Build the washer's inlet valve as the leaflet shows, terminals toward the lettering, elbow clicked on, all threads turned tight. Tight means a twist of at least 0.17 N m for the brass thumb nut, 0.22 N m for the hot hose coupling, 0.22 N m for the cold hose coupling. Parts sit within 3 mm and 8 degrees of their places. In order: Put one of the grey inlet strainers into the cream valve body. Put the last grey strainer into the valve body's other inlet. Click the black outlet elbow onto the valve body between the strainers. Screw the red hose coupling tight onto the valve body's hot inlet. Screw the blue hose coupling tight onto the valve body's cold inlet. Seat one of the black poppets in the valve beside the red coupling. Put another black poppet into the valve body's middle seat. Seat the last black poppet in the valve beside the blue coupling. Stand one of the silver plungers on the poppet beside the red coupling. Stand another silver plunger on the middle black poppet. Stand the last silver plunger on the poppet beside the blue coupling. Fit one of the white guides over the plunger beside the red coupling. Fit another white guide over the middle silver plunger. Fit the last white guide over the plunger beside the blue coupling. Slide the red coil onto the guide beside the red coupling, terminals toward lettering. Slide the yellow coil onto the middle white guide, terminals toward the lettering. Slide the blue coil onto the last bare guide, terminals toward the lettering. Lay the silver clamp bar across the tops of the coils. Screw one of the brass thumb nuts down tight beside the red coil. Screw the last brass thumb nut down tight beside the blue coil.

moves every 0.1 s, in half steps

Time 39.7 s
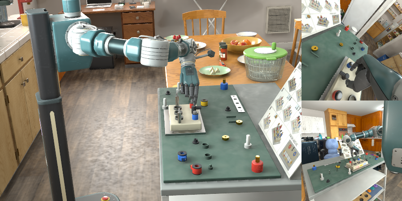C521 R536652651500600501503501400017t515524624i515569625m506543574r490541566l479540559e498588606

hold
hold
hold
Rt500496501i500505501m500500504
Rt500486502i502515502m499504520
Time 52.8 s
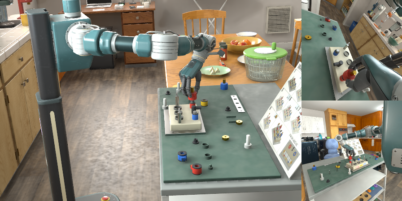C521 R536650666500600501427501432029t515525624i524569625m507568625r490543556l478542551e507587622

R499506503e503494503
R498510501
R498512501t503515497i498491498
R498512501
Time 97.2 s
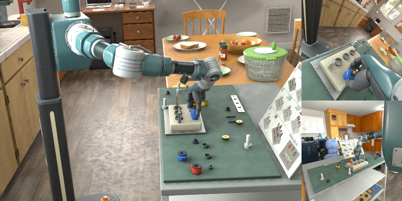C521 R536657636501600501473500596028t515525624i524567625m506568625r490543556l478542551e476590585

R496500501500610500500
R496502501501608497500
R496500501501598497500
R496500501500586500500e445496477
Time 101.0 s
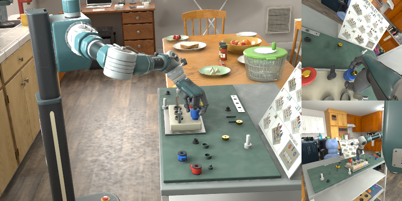C521 R536658637499600501592501460042t515518624i524575625m506575625r490540564l479539558e467589580

R498498501502396499500r500500502
R497498499502406499500l500500501
R499498498501418497500r500500501
R500498500503426497500e475498490
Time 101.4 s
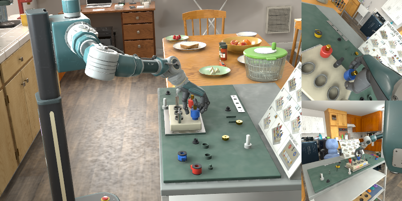C521 R536658637500600500596500527042t515518624i524575625m506575625r490540566l479539560e454586575

R499498498502430499500
R499496498502434499500
R500498500502434499500
R500498500500430500500
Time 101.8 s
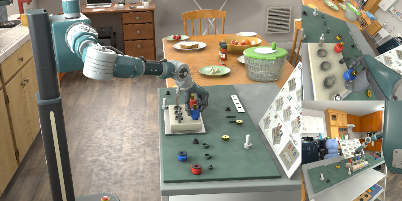C521 R536658636500600501572499569042t515518624i524575625m506575625r490540566l479539560e454587575

R498498501500426500500
R497498503502420499500
R499498503502408499500
R499498503500398500500e574508533
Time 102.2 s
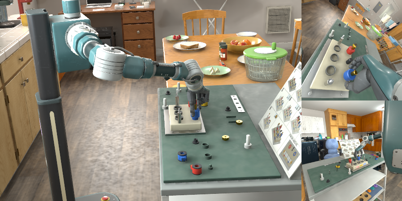C521 R536658636501600501523499597042t515518624i524575625m506575625r490540566l479539560e462588578

R499498503500394500500
R498498501500392500500e585504548
R498500501500392500500
R498496501497392499500
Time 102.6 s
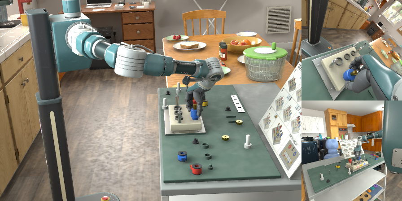C521 R537657636501600502449499586042t515518624i524575625m506575625r490540566l479539560e479590588

R496500501497392499500
R498500501498392501500e558500555
R498500501496392501500
R498498501496392499500
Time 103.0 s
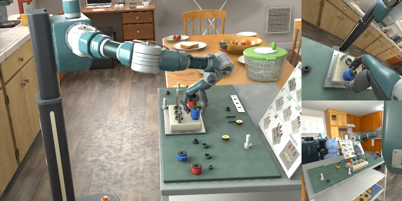C521 R537658636501600502403500525042t515518624i524575625m506575625r490540566l479539560e491590598

R498500501497392499500
R497500499497402499500e519492523
R498498501497440499500
R498498501497478499500
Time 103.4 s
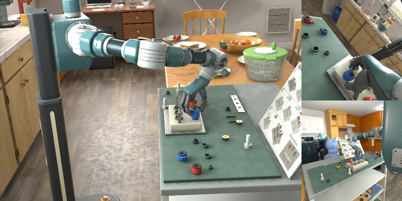C521 R536658637500600502407501462042t515518624i524575625m506575625r490540566l479539560e495589603

hold
hold
hold
Rt500501500
Rt500505500i499496500m500495500
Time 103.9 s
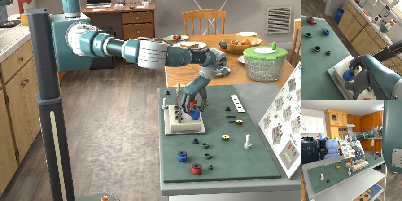C521 R536658636501600501408501461041t515519624i524575625m506575625r490540566l479539560e496589603

hold
Rt500505500i500496500m500495500
Rt500504500i500496500m500495500
Rt500501500m500495500
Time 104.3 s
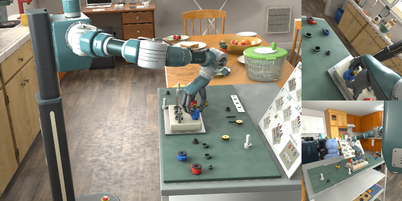C521 R536658636501600501408501461031t515523625i524569625m506570626r490540566l479539560e496589603

R498498501500506500500t500499500i500496501m500500499
R498498501500542500500t500506499i500499500m500497499
R498500501500582500500t501515497i499496499m500494498r500500498l500501498
R498500501500604500500t502523494i499491497m500489496r500500497l501500497e481504477
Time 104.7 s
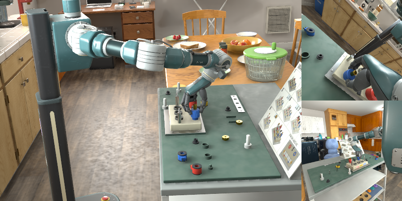C521 R537658636500600501400500499029t515525624i524569625m506569625r490540565l478539559e494590602

R496500499500608500500t502522494i498489497m500488496l501500497
R496498501499608498500t503522494i498489497m499487496r500500497l501501497
R494498502502606499500i498489497r500500497l501501497
R496498501502606499500t503522493
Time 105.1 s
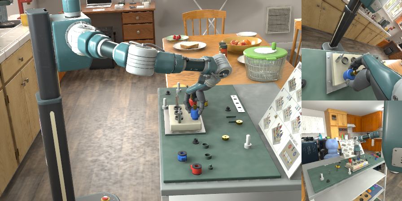C521 R536658636500600501428500569028t515525624i524568625m505568625r490540561l479540555e486591593

R496500501502606499500m500488496r500500497l500500498
R496500501499608498500
R496498501499608498500r500501497l500500498
R496500501499606498500
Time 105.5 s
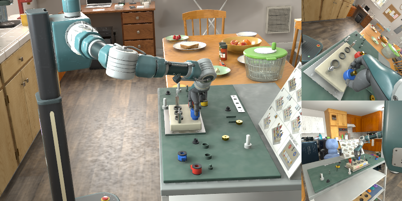C521 R536658636500600500497500600027t515526624i524568625m506568625r490541558l479540553e470589582

R496500501502604499500
R496498501501594497500r500501499l500501499
R496500501499584498500e448494479
R496500501499576498500
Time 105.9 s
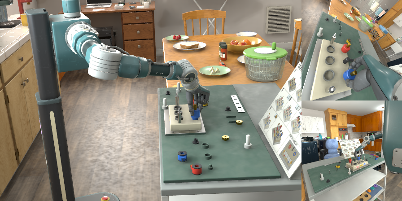C521 R536658636500600500559500581027t515526624i524568625m506568625r490542557l478541552e457587576

R497498503499572498500r499501499l500501499
R497500503500568500500
R497500503500568500500
R497500503500570500500
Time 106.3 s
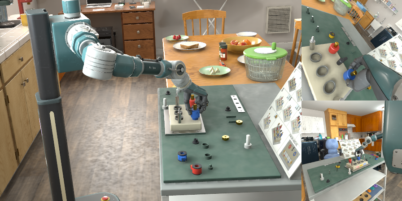C521 R536658636500600501590499543027t515526624i524568625m506568625r490542556l478542551e453586575

R497500503500570500500
R497500503500574500500
R497500503500584500500
R499500503500596500500
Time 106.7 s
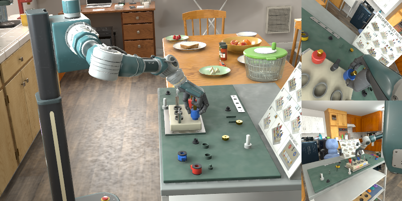C521 R536658636501600501599500488027t515526624i524568625m506568625r490542556l478542551e458587576

R499500503500604500500
R499500503498606501500
R499500503499608503500
R498500501499608503500e591496558
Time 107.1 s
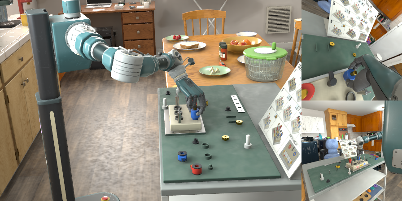C521 R536658637501600502564501423027t515526624i524568625m506568625r490542556l478542551e474593585

R498500501499608503500
R498498501499610503500
R498500501499610503500
R496498501499604503500e544512546
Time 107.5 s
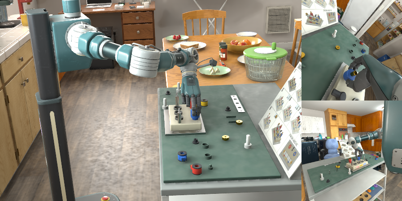C521 R537658636501600501492501400027t514525624i524567625m506568625r490542556l478542551e489593596

R496498501499568503500
R496498501501528502500
hold
hold
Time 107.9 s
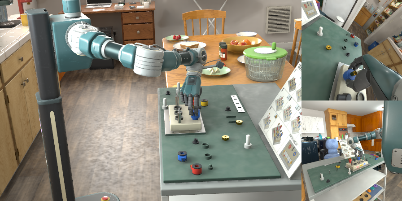C521 R536658636501600501471501404027t515525624i524567625m506568625r490542556l478542551e492594599

Rt502519495i499492498m500490496r500501500
Rt501507499i500497500m500496499
Rt500499500i500501500m500501500r500499500
R499498503500494500500t500499500m500501500r500499500
R499500503500458500500t500499500i500502500m500502500
R497500503500418500500t500498500i500502500m500502500
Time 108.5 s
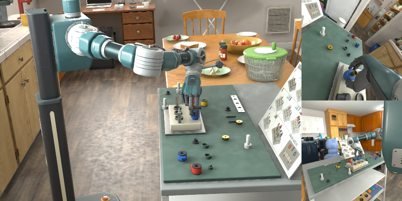C521 R537658636500600501482501402032t515523624i524569625m505570626r490542556l478542551e491594599

R496498501500398500500t500495500i500505500m500505500r500500501l500500501
R496498501499394498500t500495500i499506500r500500503l500498504
R496498501501392497500i500504500m501503500r500499503l500499503
R496498501500392500500t500499500r500499507l500499504
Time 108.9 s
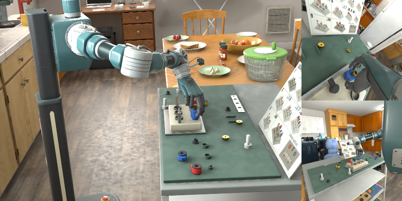C521 R536658637500600501555501416042t515518624i524575625m506575626r490542559l478540554e480592588

R496498501500394500500r500499505l500500503
R496500501502394499500l500500503
R496500501502394499500r500500502l501500502
R496498501501396497500r500500502
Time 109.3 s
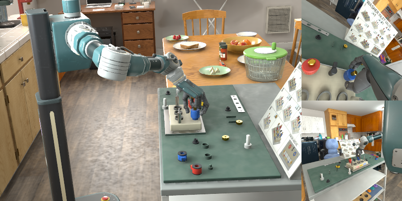C521 R536658637499600500598501478042t515518624i524575625m506575626r490541564l478540557e462588578

R497498499502408499500r500500502l501500501
R497498499502420499500e458494485
R500498500504428499500l500499501
R500498500502432499500
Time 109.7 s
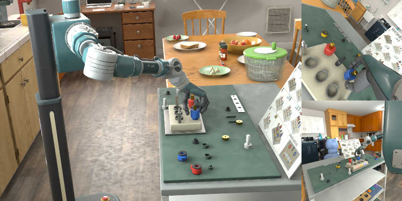C521 R536658637500600500592500538042t515518624i524575625m506575626r490541566l479540558e453587575

R499496498502434499500
R500498500502434499500l501499501
R500498500502430499500
R498500501500426500500
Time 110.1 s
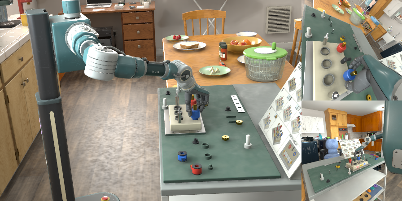C521 R536658636500600501564500577042t515518624i524575625m506575626r490540566l479539559e455587575

R499498503499420498500
R499498503500410500500
R499498503500400500500e573508531
R499498503502394499500
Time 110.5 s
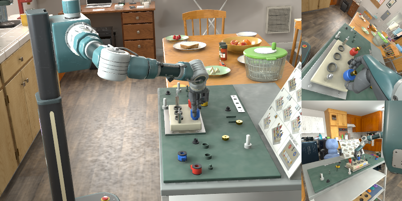C521 R536658636501600500506500600042t515518624i524575625m506575626r490540566l479539560e466589580

R498498501500392500500e585506548
R496500499498392501500
R498496501498392501500
R496500501498392501500e570504558
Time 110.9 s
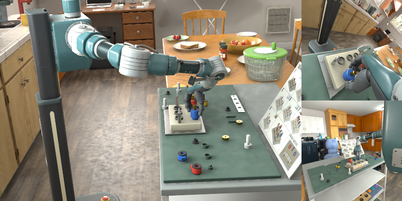C521 R537658636501600502435500576042t515518624i524575625m506575626r490540566l479539560e482591590

R498502501498392501500
R497498499497392499500
R498498501497392499500
R498500501496392499500e530492536
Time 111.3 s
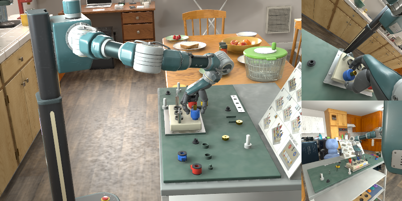C521 R536658636501600503400501508042t515518624i524575625m506575626r490540566l479539560e493591600

R498500501496400499500
R498500501497436499500
R498500501497474499500
hold
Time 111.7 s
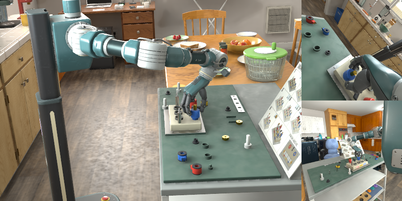C521 R536658636501600502408501461042t515518624i524575625m506575626r490540566l479539560e495590603

R498498501
Rt500503500i500497500m500497500
Rt500505500i500495500m500494500
R496498501500500500500t500505500i500495500
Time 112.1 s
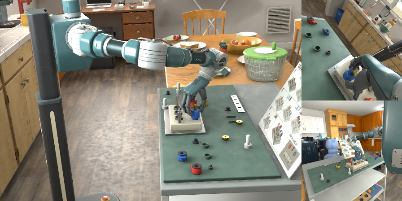C521 R537658636501600501408501461035t515521624i524572625m506571626r490540566l479539560e496590603

Rt500505500i500495500m500494500
Rt500504500i500495500m500497500
R498500501t500499500i500495500m500499499
R498500501500508500500t500504499i499498499m500496498
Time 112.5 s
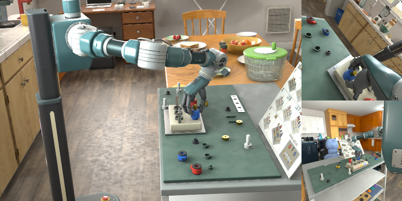C521 R536658636501600501408501461032t515522625i524568626m507569626r490540566l479539560e496590603

R498500501500542500500t501514497i499495498m500492497r500500498l500501498
R498500501500582500500t502522494i498491497m499489496r500500497l500500497e489502487
R496500501500604500500t502517496i499493498m499491497l501500497
R496498501500608500500t502515496m499490497r500500497l501500497
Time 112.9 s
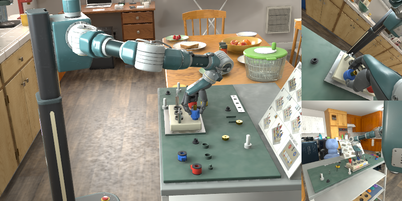C521 R536658636500600501402500519028t515525624i524568625m506569625r490540563l479539557e493590601

R496498501500606500500r500500497
R496498501502606499500l500500498
R496498501501606497500t501517496i499492498r500500497l500500498
R496498501499606498500t501519495i499491498m500490497l500500498
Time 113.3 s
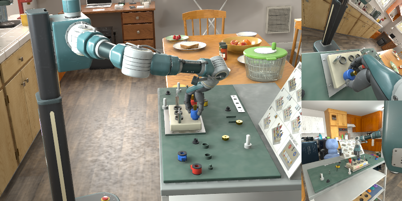C521 R536658636501600501443500582028t515525624i524568625m506569625r490540560l479539554e482591590

R496498501500606500500t502521494i499490498m500488496r500501497l500501498
R496498501502608499500t502522494
R496500501501608497500r500501498l500501499
R496500501499604498500r500501498l500501499
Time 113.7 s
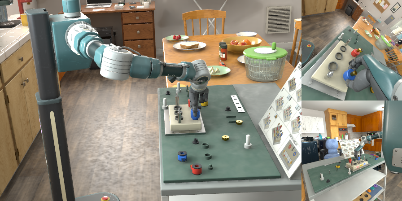C521 R536658636501600501516499599028t514525624i524567625m507569625r490541557l478540552e466589580

R496498501500594500500
R498500501500584500500e450492480
R496500501499576498500t503522493i498490497r499502499l500501499
R496500501499570498500t503518495i498492498m499489497
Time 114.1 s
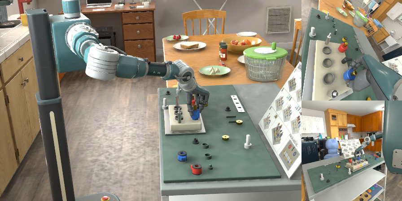C521 R536658636501600501569499572028t514525624i524567625m507569626r490543556l478542551e455587575

R496500501500568500500t503517496m499490497
R497500503500568500500t503520495i498491498m499488496
R497500503498568501500t502517495m500489496
R497500503498570501500t503520494
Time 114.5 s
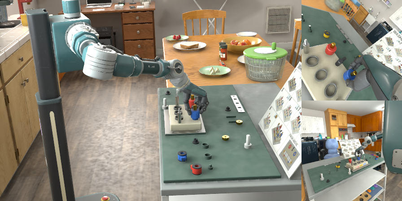C521 R536658636500600501595500532028t515525624i523568625m506569626r490543555l478542550e454586575

R497500503500574500500t503522494i499489497m500487496
R496500501500586500500
R497500503500596500500
R499500503498604501500m499487495
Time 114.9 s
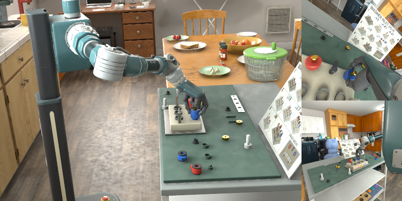C521 R536658636501600502595500470028t515525624i524567625m507569626r490543555l478542550e461588578

R499500503499606503500
R499500503499608503500e596506554
R496500501499608503500
R496500501498608501500
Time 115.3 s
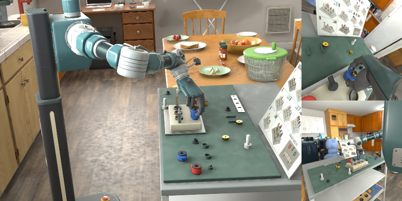C521 R536659636501600502548501412028t515525624i524567625m506568625r490543555l478542550e479591588

R496500501499608503500e568512558
R496500501499608503500
R497500503499604503500
R497498503499570503500
